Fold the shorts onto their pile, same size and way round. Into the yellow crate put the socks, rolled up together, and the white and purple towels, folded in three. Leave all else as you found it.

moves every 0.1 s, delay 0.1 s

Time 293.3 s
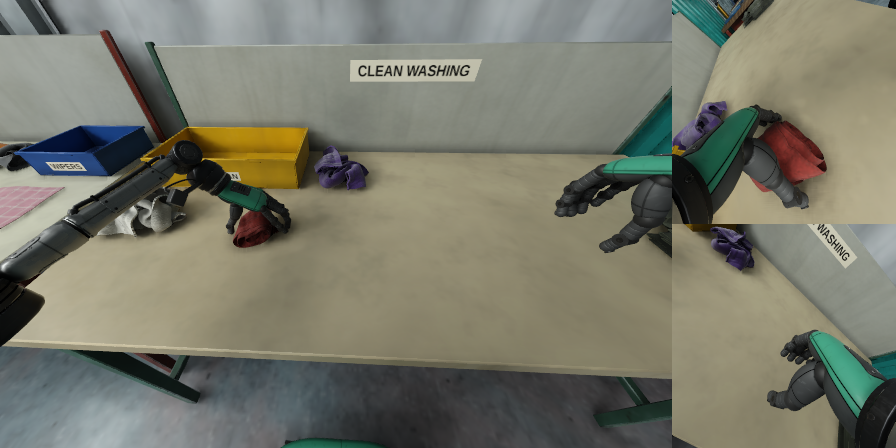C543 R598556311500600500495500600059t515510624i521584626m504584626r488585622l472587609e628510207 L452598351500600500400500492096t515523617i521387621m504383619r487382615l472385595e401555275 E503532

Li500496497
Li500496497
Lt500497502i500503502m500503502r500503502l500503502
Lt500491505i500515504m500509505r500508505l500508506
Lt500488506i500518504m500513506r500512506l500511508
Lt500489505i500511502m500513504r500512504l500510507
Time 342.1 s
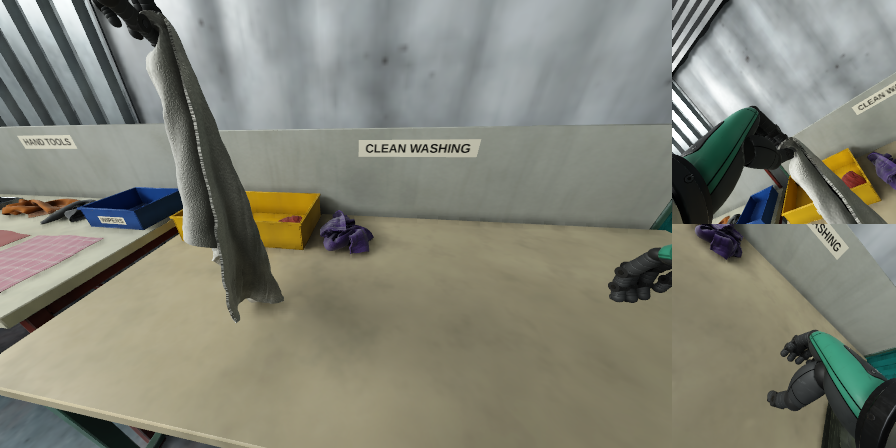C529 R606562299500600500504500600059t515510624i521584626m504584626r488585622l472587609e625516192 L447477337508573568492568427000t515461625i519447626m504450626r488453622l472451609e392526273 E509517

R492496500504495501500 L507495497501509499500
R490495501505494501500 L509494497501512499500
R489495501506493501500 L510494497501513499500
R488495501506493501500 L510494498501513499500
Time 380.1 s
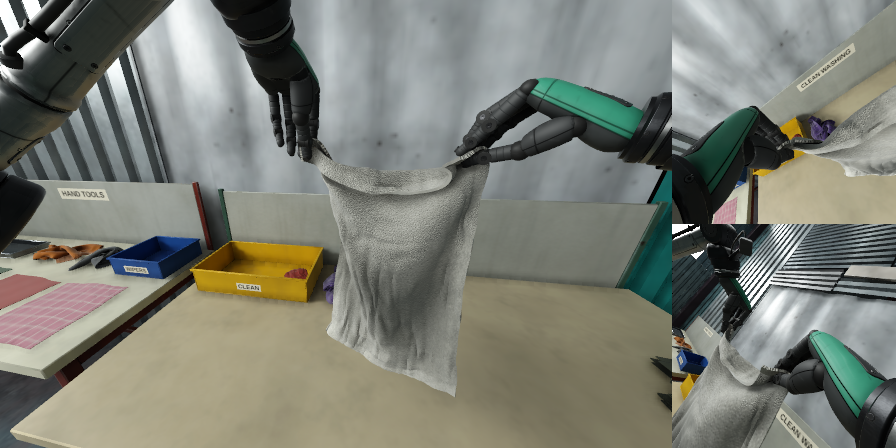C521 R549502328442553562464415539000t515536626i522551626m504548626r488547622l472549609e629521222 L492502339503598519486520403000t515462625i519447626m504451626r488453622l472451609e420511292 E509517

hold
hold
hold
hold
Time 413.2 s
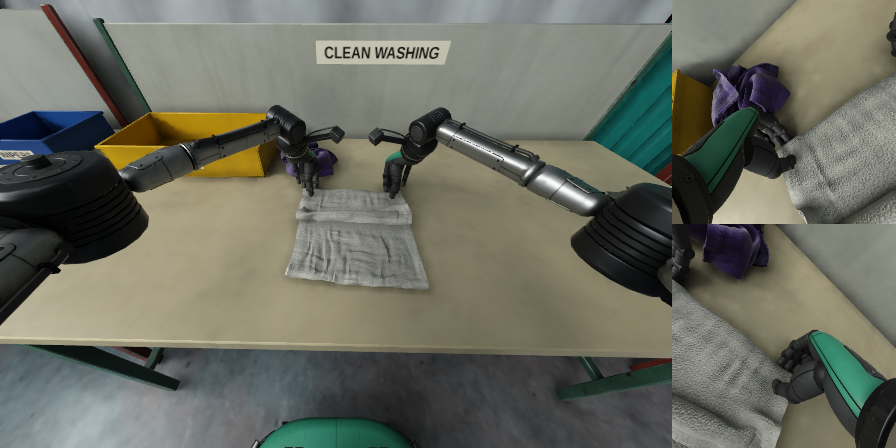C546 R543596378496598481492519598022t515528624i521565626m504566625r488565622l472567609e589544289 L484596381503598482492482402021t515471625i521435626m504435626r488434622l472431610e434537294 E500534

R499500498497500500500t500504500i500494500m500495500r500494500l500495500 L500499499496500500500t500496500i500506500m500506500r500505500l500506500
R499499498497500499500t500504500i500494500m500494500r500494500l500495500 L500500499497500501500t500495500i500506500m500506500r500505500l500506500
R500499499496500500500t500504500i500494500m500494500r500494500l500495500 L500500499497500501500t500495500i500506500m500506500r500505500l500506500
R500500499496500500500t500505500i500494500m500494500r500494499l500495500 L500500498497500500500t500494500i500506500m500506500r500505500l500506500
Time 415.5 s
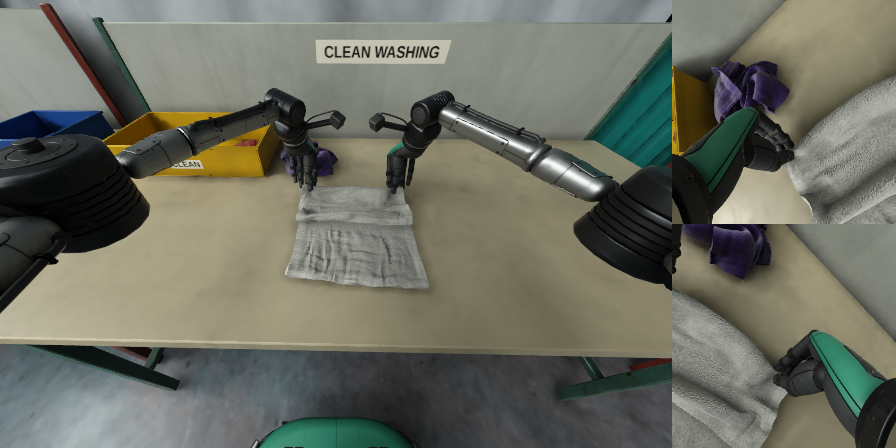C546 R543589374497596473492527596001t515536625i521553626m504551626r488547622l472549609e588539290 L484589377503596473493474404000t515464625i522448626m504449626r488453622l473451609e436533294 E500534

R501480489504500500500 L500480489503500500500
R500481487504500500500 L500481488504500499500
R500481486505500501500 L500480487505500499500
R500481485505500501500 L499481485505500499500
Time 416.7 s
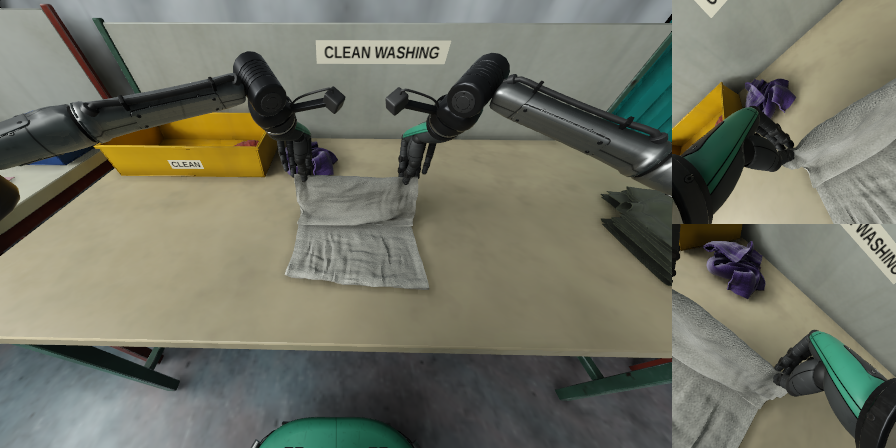C546 R543569356495600494492505600001t516537625i521553626m504552626r488547622l472549609e609535277 L484570360505600494492495400000t515463625i522448626m504449626r488453622l473451609e412524285 E500534

R500492478507500501500e517496483 L500492478507500500500
R500494479506500501500 L499494478507500500500e486496490
R501495480506500501500 L500496480506500500500
R500496484505499500500 L500496484504500499500
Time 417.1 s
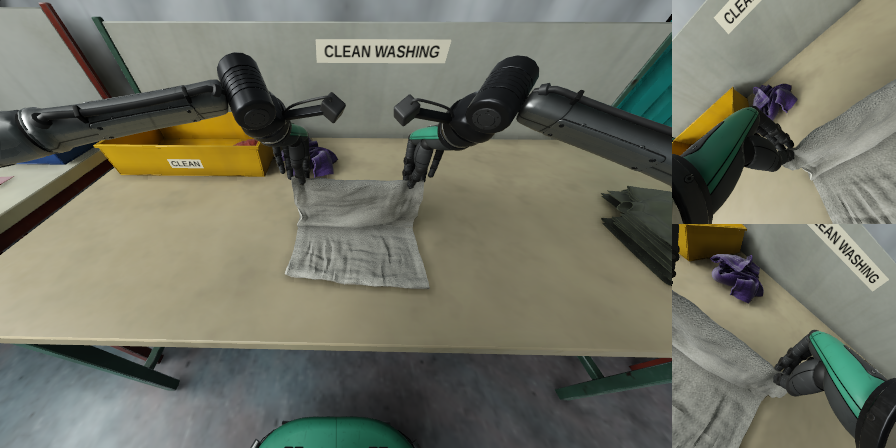C546 R543565348494600505492495600000t516537625i521553626m504552626r488547622l472549609e615534270 L484566351505600505492505400000t515463625i522448626m504449626r488453622l473451609e406523281 E500534

R500498488503499500500 L500498488503500499500
R500499494501500500500 L499499494
L499500498
R500500500 L500500500
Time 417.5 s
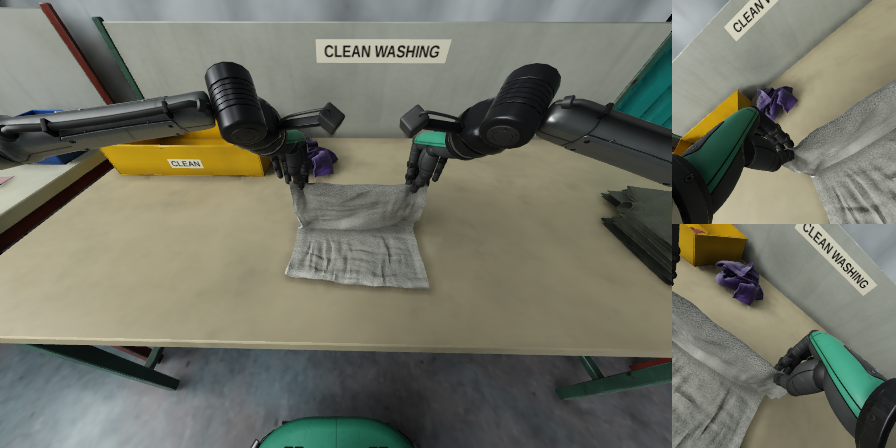C546 R543564343494599510492490599000t516537625i521553626m504552626r488547622l472549609e618534266 L484565347506599510492511401000t515463625i522448626m504449626r488453622l473451609e402523279 E500534

hold
hold
hold
hold
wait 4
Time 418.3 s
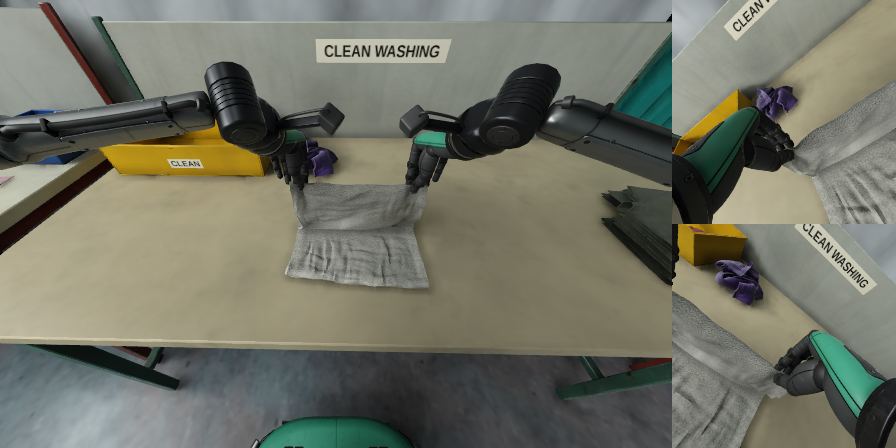C546 R543564343494599510492490599000t516537625i521553626m504552626r488547622l472549609e618534266 L484565347506599510492510401000t515463625i522448626m504449626r488453622l473451609e402523278 E500534

R500499500
R499499502 L499500502 B498499500
R499499504 L498500504 B496499500
R498499506 L498499506 B493498500
R498499507 L498498507 B492498500
R497499509 L497499510 B489497500
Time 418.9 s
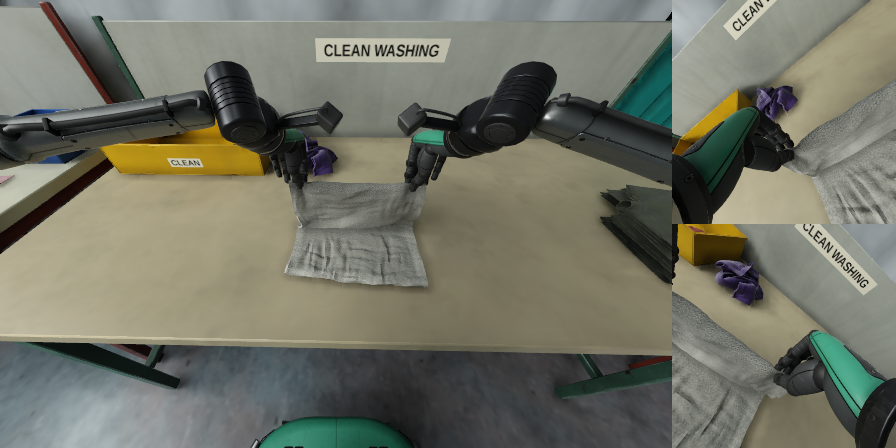C546 R543564345494599509492490599000t516537625i521553626m504552626r488547622l472549609e617534267 L483565348506599510492510401000t515463625i522448626m504449626r488453622l473451609e403523278 E500534

R496500511 L496499512 B488496500
R495500514 L496500513 B486495499
R495499514 L496499513 B486495499
R496500515 L496499514 B484496500
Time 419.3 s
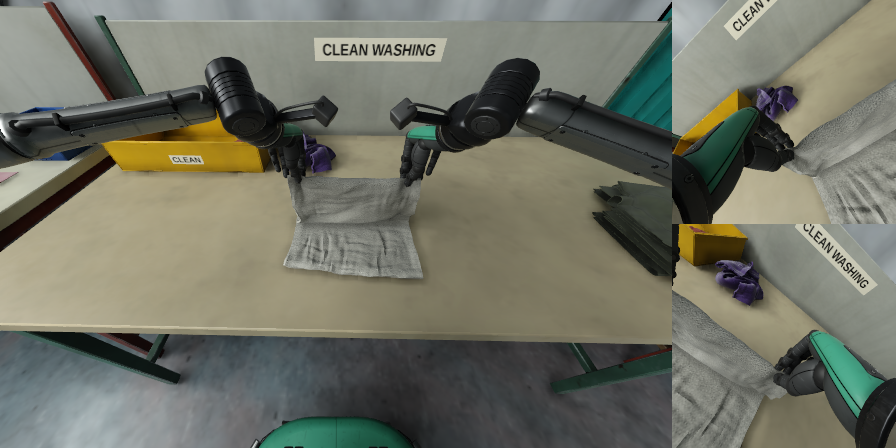C546 R541564349494599509492490599000t516537625i521553626m504552626r488547622l472549609e614534271 L482565353506599510492510401000t515463625i522448626m504449626r488453622l473451609e404524279 E500534

R495499515 L495499515 B484496500
R494499515 L494500515 B484495500
R495499514 L495500515e505496503 B485495499
R496500514 L496500514e505497503 B486495500
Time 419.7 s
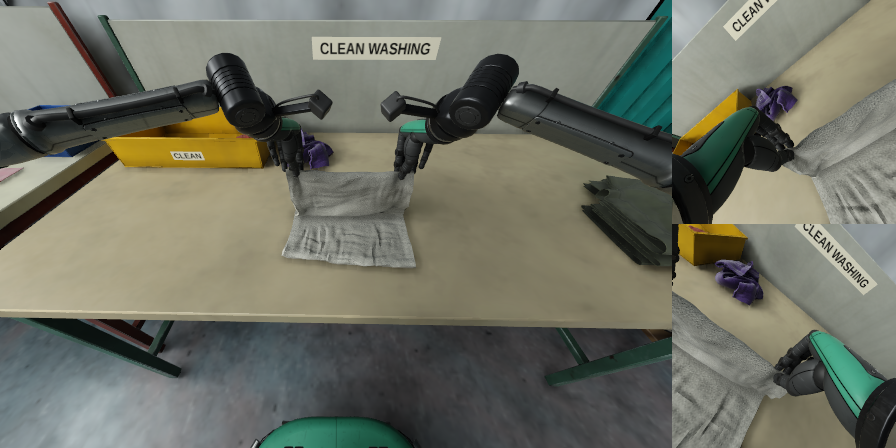C546 R539564356494599509492490599000t516537625i521553626m504552626r488547622l472549609e611535275 L480565359506599510492510401000t515463625i522448626m504449626r488453622l473451609e405524281 E500534

R497500513 L497499513 B487496500
R495500511 L496500511 B488496500
R496500509 L496500510 B490497499
R497499507 L497499507 B492498500
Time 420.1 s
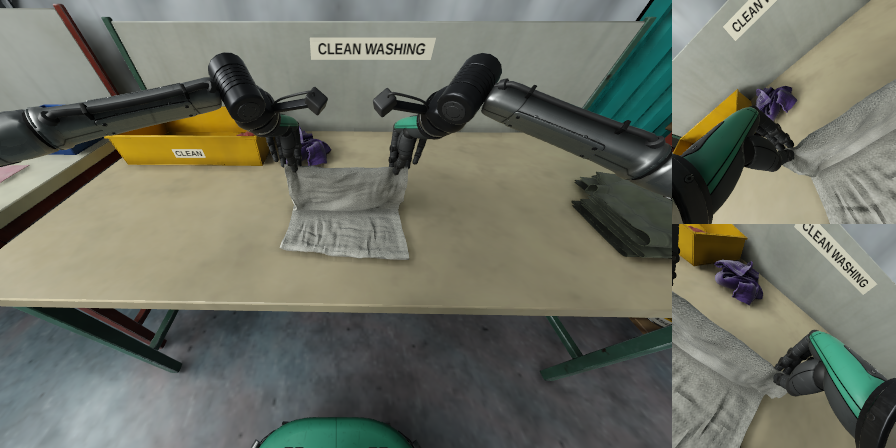C546 R537565361494599509492490599000t516537625i521553626m504552626r488547622l472549609e607535278 L478566365506599510492510401000t515463625i522448626m504449626r488453622l473451609e406524282 E500534

R499499505 L499499505 B495499500
R499500503 L499500503 B497499500
hold
R500500501
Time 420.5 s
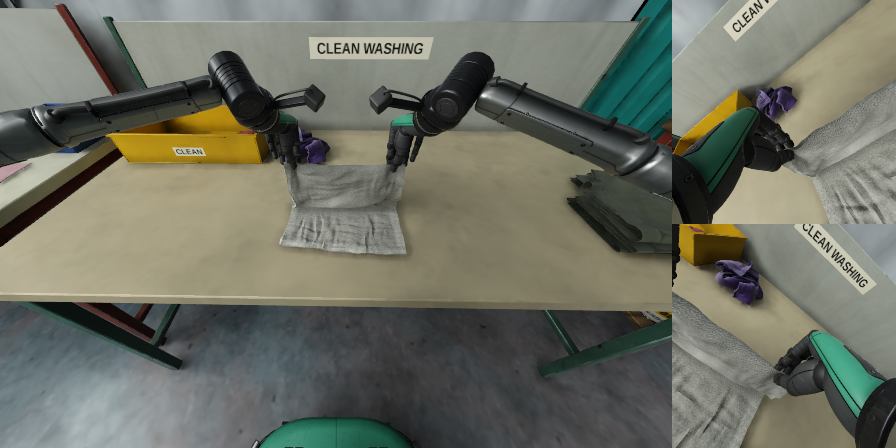C546 R537565364494599510492490599000t516537625i521553626m504552626r488547622l472549609e605535280 L477565367506599510492510401000t515463625i522448626m504449626r488453622l473451609e407524282 E500534

hold
hold
hold
hold
R500500496501500500500 L500500496501500500500
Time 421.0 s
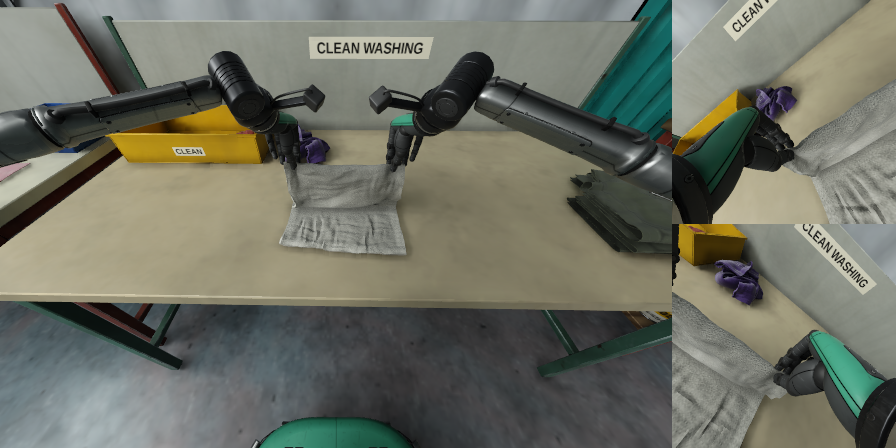C546 R537565364494599510492490599000t516537625i521553626m504552626r488547622l472549609e605535280 L477565367506599510492510401000t515463625i522448626m504449626r488453622l473451609e407524282 E500534

R500501493502500500500 L500501493502500500500
R500501488503500500500 L500501488503500500500
R500501485504500501500 L500502485504500499500
R501502482505500501500 L500503482505500499500
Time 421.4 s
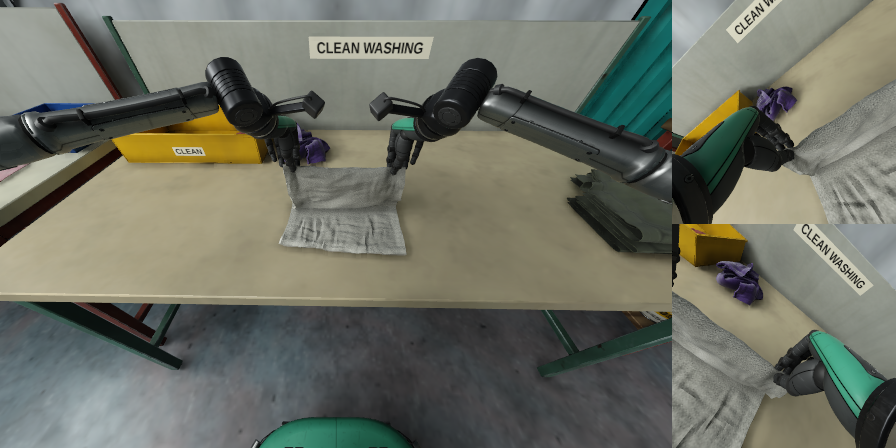C546 R537565360494599513492487599000t516537625i521553626m504552626r488547622l472549609e607536278 L477566364506599513492514401000t515463625i522448626m504449626r488453622l473451609e405525281 E500534

R501504481505500501500 L499504481505500500500
R500505481505500500500 L500505481505500500500
R500506481505500500500 L500506482505500500500
R500507482505500500500 L500507482505500499500i498515494
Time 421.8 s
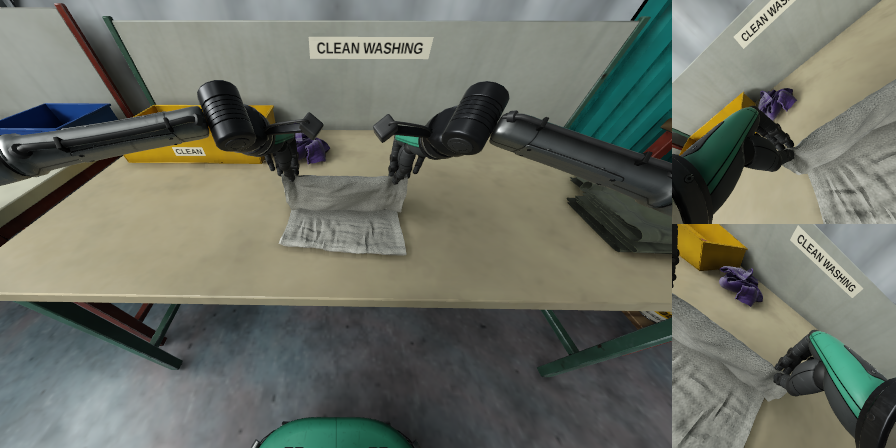C546 R537567353493598520492479598000t516537625i521553627m504552626r488547622l472549609e612537273 L477568357507598521493521403000t515463625i522448626m504449626r488453622l473451609e400527277 E500534

R500507482506500501500 L500507482505500499500
R500507482506499501500 L500507482505500499500e492503492
R500508483505499500500 L500508483505500500500e492503492
R500508484505500500500 L500508484505500500500e493504493
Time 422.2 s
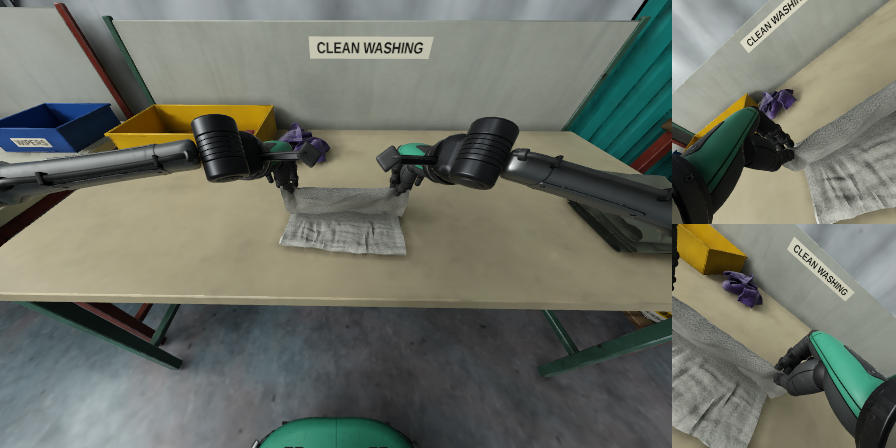C546 R537570346492596528492471595000t516537625i521554627m504552626r488547622l472549609e616539268 L477570350508596528493528404000t515463625i522448626m504449626r488453622l473451609e396529273 E500534

R500509484505500500500 L500510484505500500500
R500511484504500501500 L500511484505500499500
R500511484504500501500 L499511484505500499500
R500512485504500500500e505502491 L499513485504500500500
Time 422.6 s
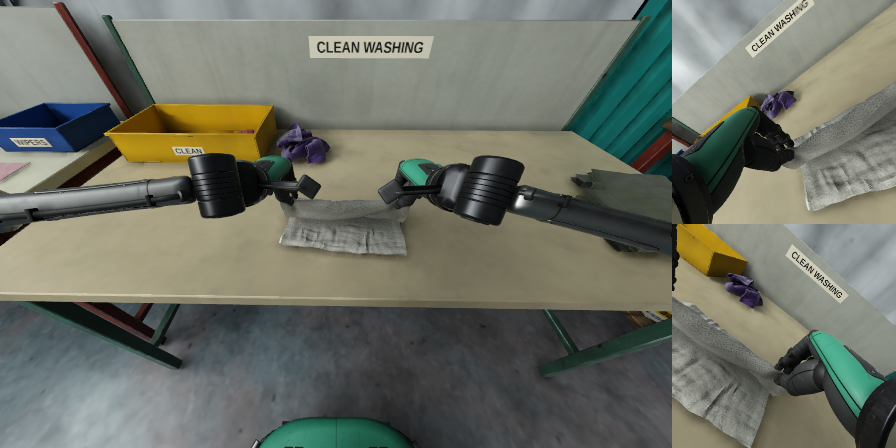C546 R537574340492594534492465593000t516537625i521554627m504552626r488547622l472549609e619541263 L477574344508593535493535407000t515463625i522448626m504449626r488453622l473451609e393531270 E500534

R500513485505500500500 L500513485504500500500
R499514486505500501500 L501513487505500499500
R499515487504500501500 L500515487504500499500
R500514488504500500500 L500514489504500500500
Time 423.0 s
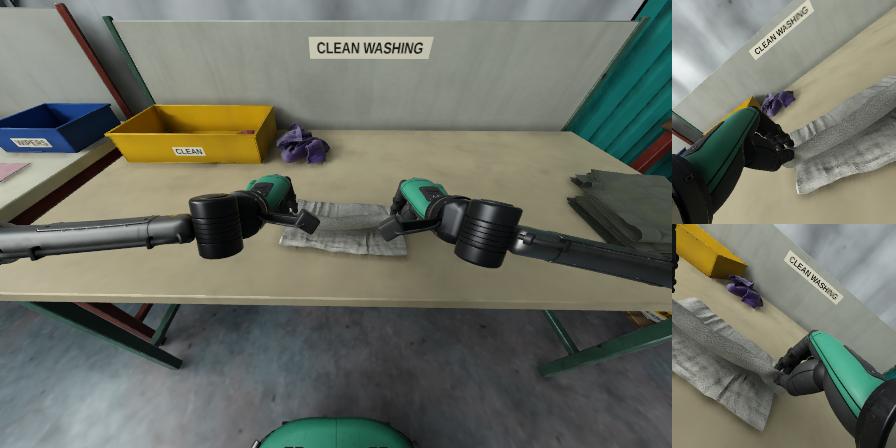C546 R536579335491591541492459591000t516537625i521554627m504552626r488547622l472549609e622543259 L478580338508591541493542409000t515463625i522448626m504449627r488453622l473451609e391535268 E500534

R500514489503500500500 L500514490503500500500
R500515489503500500500 L500515490503500500500
R500516490502500500500 L499515491
R500515491502500500500 L500514492502500499500e500505499
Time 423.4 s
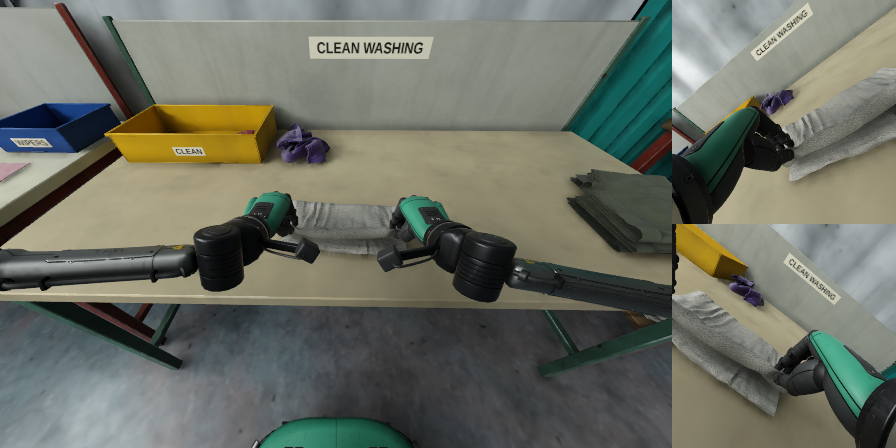C546 R536585330491589545492455589000t516538625i521554627m504552626r488547622l472549609e623546256 L477586334508589545493545411000t515463625i522448626m504449627r488453622l473451609e391539266 E500534

R500513493502500500500 L500513494502500499500
R499511494502500500500 L501510496502500500500
R499508496 L500508497
L500504498
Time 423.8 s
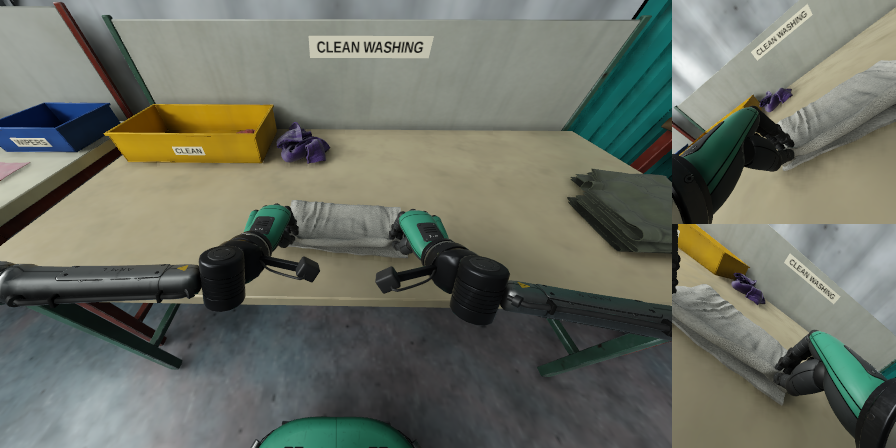C546 R536590328491588547492452588000t516538625i521553627m504552626r488547622l472549609e623549255 L478591332509588547493548412000t515463625i522448626m504449627r488453622l473451609e391541266 E500534

hold
R500500500
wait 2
R500501500 L500501499
R500503500 L500503499
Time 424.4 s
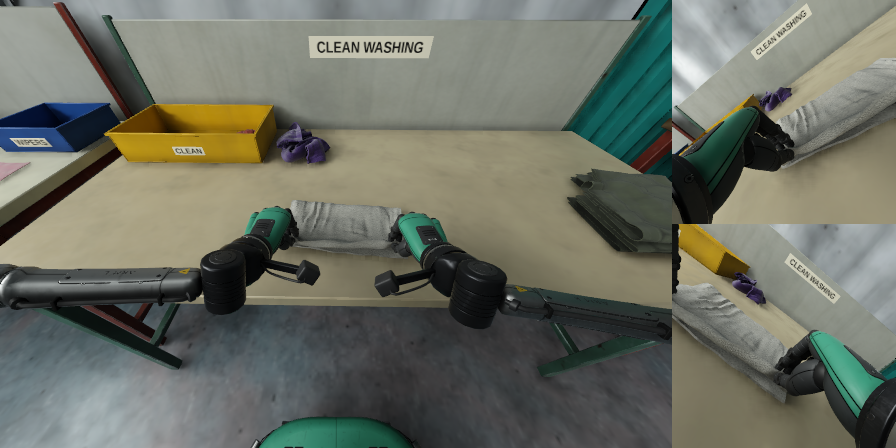C546 R536591327491588547492452588000t516538625i521553627m504552626r488547622l472549609e623549255 L477592332508588547493548412000t515463625i522448626m504449627r488453622l473451609e391542266 E500534

R500504500 L500505498
R500504499 L500505498
R500504499 L500504498
R500505500 L500504499
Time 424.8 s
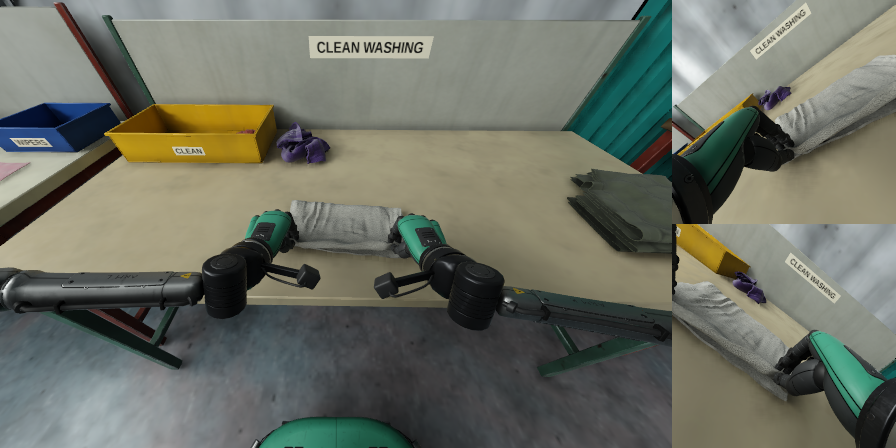C546 R536592327491588547492452587000t516538625i521553627m504552626r488547622l472549609e623550255 L477593331508588547493548412000t515463625i522448626m504449627r488453622l473451609e391543266 E500534

hold
L500502500
hold
hold
B496500500
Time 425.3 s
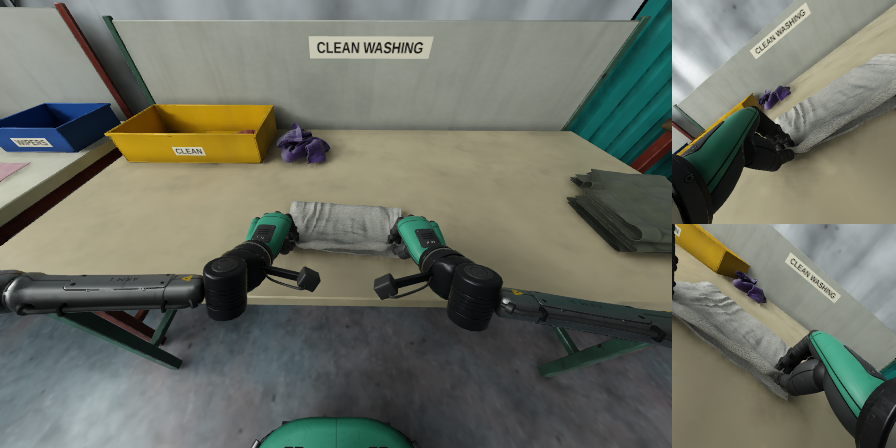C546 R536593328491588548492452587000t515538625i521554627m504552626r488547622l472549609e622550255 L477594331508588547493548412000t515463625i522448626m504449626r488453622l473451609e391543266 E500534

B485500500
B469500500
B454500500
L500498494501500500500 B444500500
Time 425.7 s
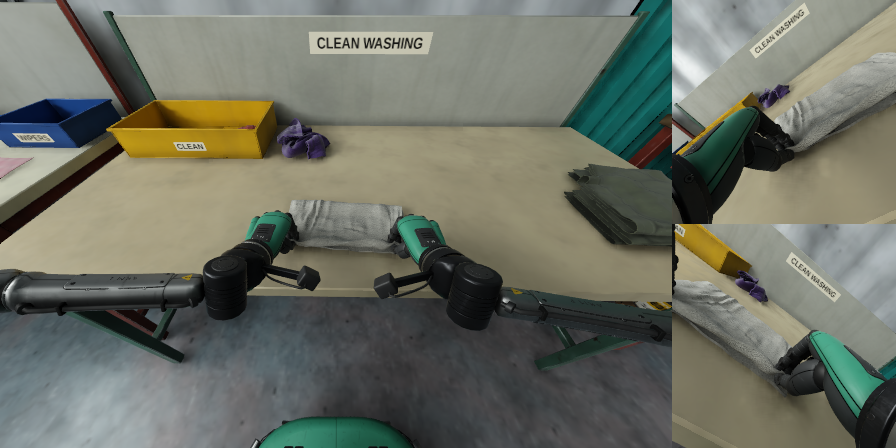C547 R536593327491588547492452588000t515538625i521554627m504552626r488547622l472549609e622550255 L477594330508588547493547412000t515463625i522448626m504449626r487453622l473451609e391543266 E500534

B441500501
B444500501
B454500500
B467500500
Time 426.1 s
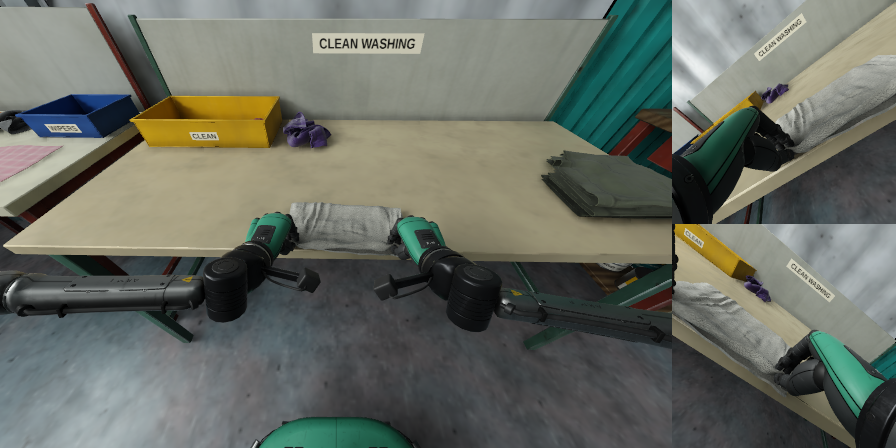C546 R536593328491588548492452587000t515538625i521553627m504552626r488547622l472549609e622550258 L477594331508587548493548413000t515463625i522448626m504449626r488453622l473451609e391543269 E500534

B484500500
hold
hold
hold
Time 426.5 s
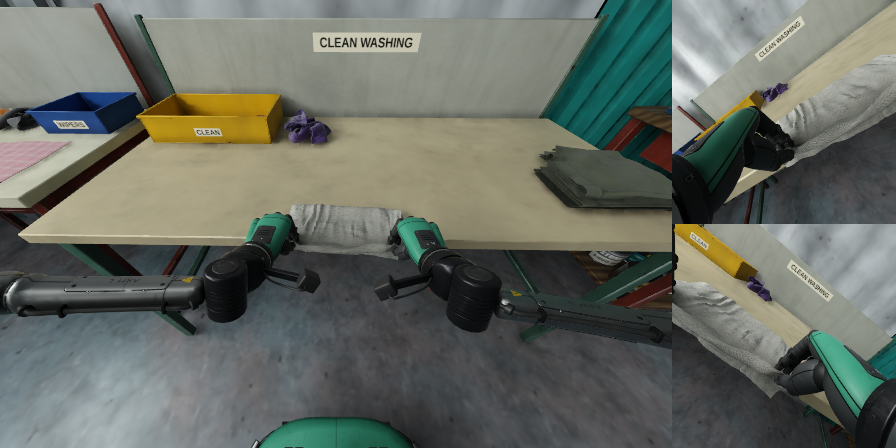C546 R536594327491588547492452587000t515538625i521553627m504552626r488547622l472549609e622550255 L477594331508588548493548413000t515463625i522448626m504449626r488453622l473451609e391543266 E500534

hold
hold
hold
hold
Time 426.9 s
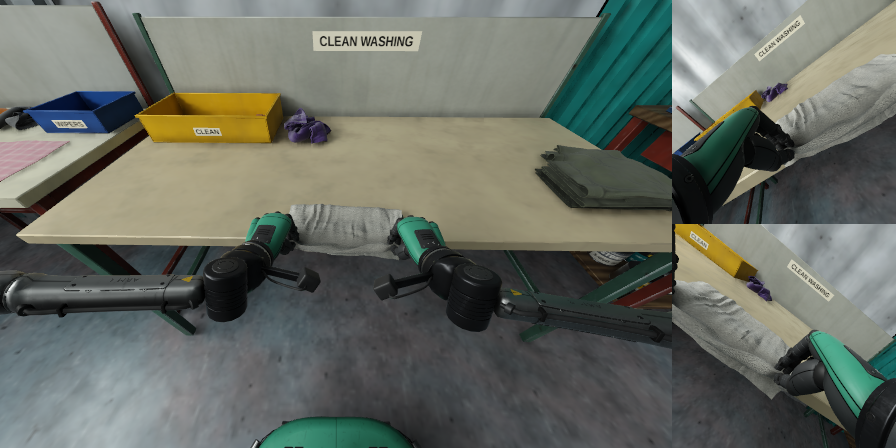C546 R536593328491588547492452587000t515538625i521553627m504552626r488547622l472549609e622550255 L477594331508587548493548413000t515463625i522448626m504449626r488453622l473451609e391543266 E500534

hold
hold
hold
hold
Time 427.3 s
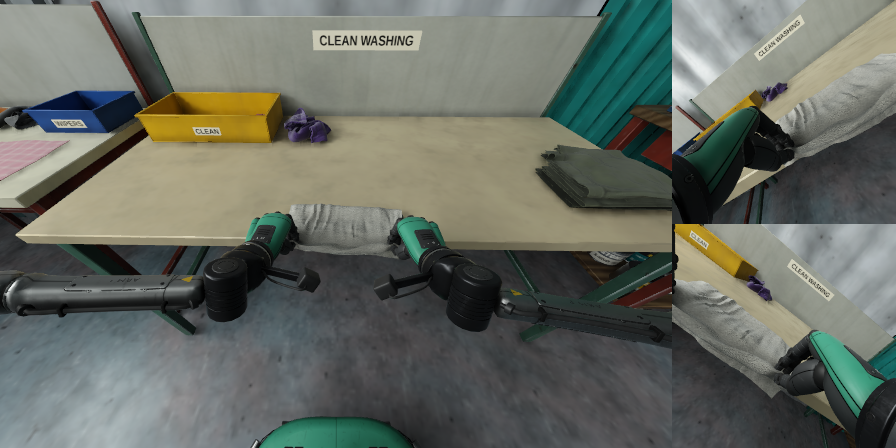C546 R536594327491588547492452588000t515538625i521553627m504552626r488547622l472549609e622550255 L477594331508588548493548413000t515463625i522448626m504449626r488453622l473451609e391543266 E500534

hold
hold
hold
hold
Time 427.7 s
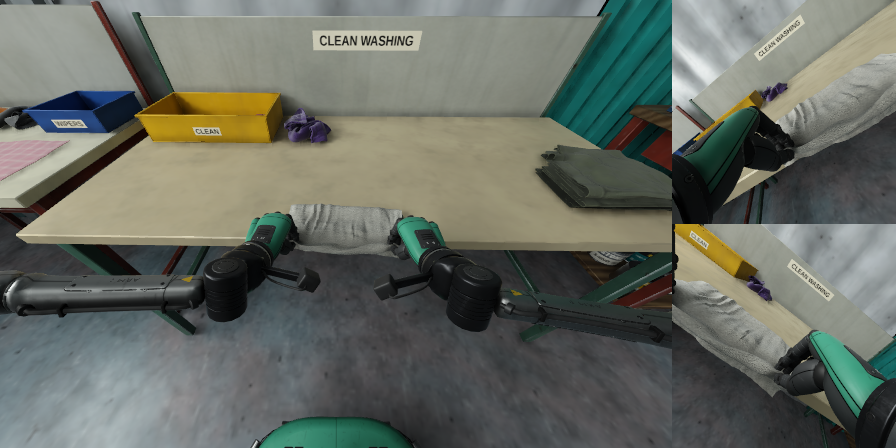C546 R536594327491588547492452588000t515538625i521553627m504552626r488547622l472549609e622550255 L477594331508588548493548413000t515463625i522448626m504449626r488453622l473451609e391543266 E500534

hold
hold
hold
L500500498
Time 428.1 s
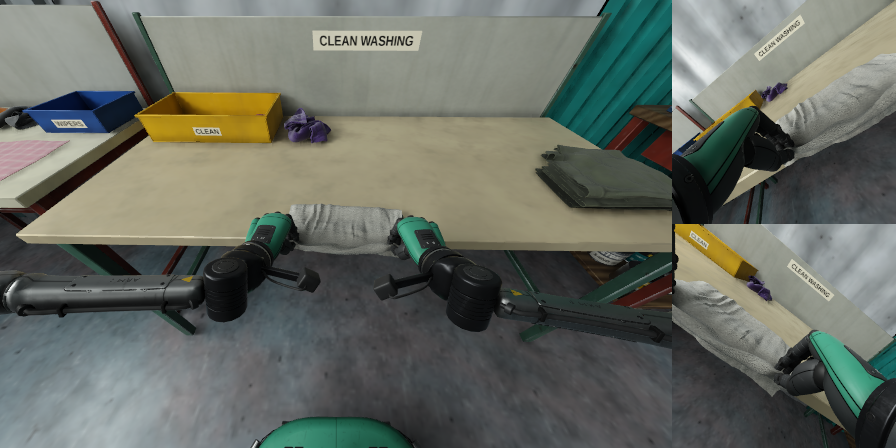C546 R536594327491588547492452588000t515538625i521553627m504552626r488547622l472549609e622550255 L477594331508588548493548413000t515463625i522448626m504449626r488453622l473451609e391543266 E500534

L500500496
L500500495
L500499495
L500499495
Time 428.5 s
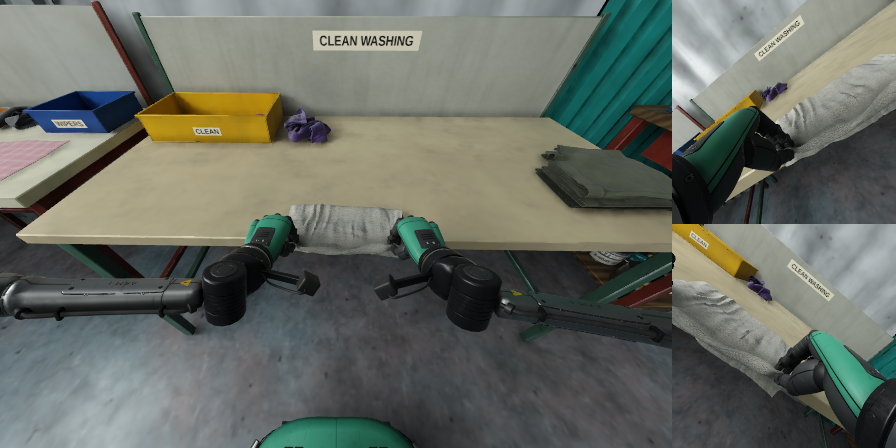C546 R536594327491588547492452588000t515538625i521553627m504552626r488547622l472549609e622550255 L477594329509588548493548413000t515463625i522448626m504449626r488453622l473451609e391543265 E500534

L500500495
hold
hold
hold
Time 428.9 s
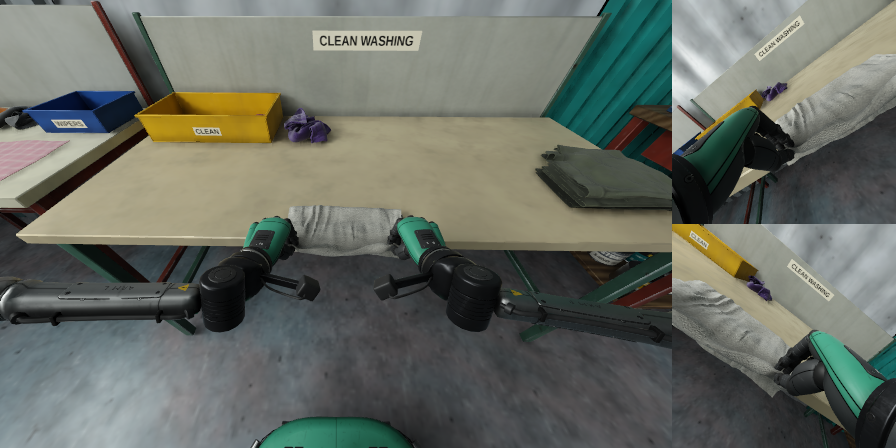C546 R536594327491588547492452588000t515538625i521553627m504552626r488547622l472549609e622550255 L477595328508588548493548413000t515463625i522448626m504449626r488453622l473451609e390544265 E500534

R499500498502500500500 L502500498502500500500
R498501496504500501500t501513495i499492497m500500499r499507502l498506502 L503501496503500499500t501485494i498507497m500500498r499493501l498494502
R498501495504500501500t500491500i500513501m500513500r499518502l496520503 L502501495504500499500t500508500i499486502m499482501r498476503l497480503
R500501495504500501500t500473500i500531500m500531500r499536501l499530501 L500500497505500499500t500527500i500470500m500470501r499465501l500471502
R500500496505500500500t500468500i500528499r500528499l501528499 L500500498505500500500t500532500i499469499m500468499r501468499l501471499
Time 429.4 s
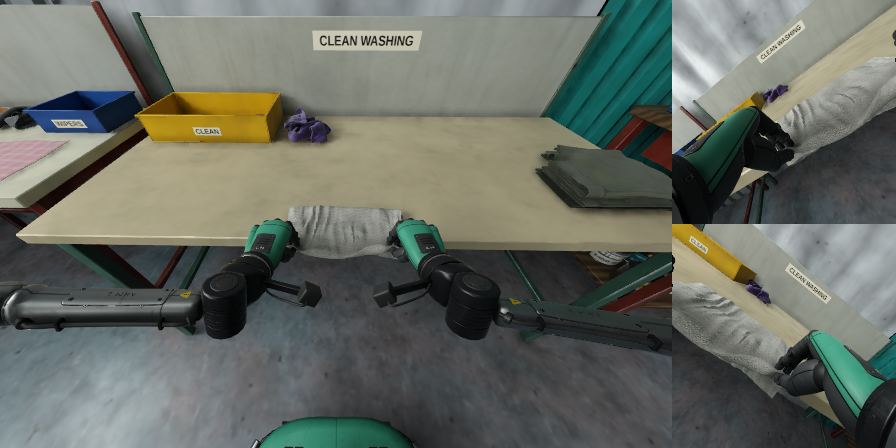C546 R536594326490586551493449586003t515538624i521556627m504555626r487554623l470556612e622551254 L478595327509586551494551414003t515462624i522445627m504444626r486445623l471444611e391545265 E500534

R500501497505500500500m500518499r501516498l502518498 L500501497505500500500m501480498r502483497
R500501497505500500500t500490499i500509498m500509499r501509498l502511498 L500501497505500500500t500510499i499490498r501492498l501488497
R501502497506500500500l502506498 L500501497505500499500
R500502496507501501500 L500501498507500499500l501496499
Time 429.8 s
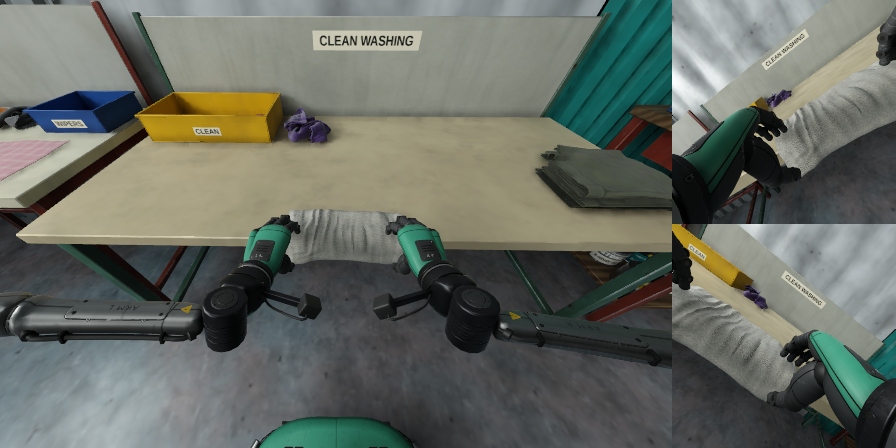C546 R536594325490582556493443582062t515507624i521584626m504583626r487582622l471586610e623553253 L478595326509582557494557418064t515493625i521415626m504414625r487415622l472415610e391547264 E500534

R500504496509501501500r500502500 L500503497509500499500
R500505495509500501500l499504499 L500505496510500499500
R500506495510500501500 L500506496510499499500e504508502
R500506496510500501500l499504499 L500506496510499499500
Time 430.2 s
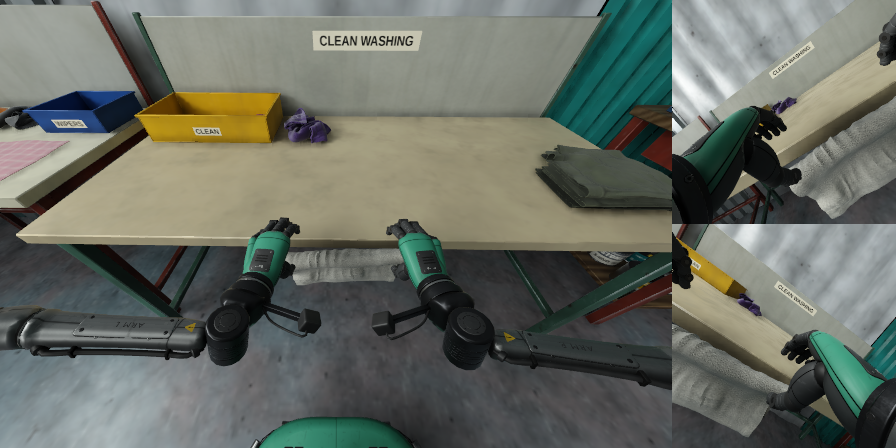C546 R536595324490575565494434575065t515507624i521587625m504586625r488587622l473586610e622556251 L478596325510575566494566425065t515493624i521413625m504413625r487413622l472411609e391550263 E500534

R500507496510500501500l500501500 L500506497510500499500
R500507497509500501500 L500507498509500499500
R500507498509500501500 L500507499509500499500
R500508500509500501500 L500506500509500499500
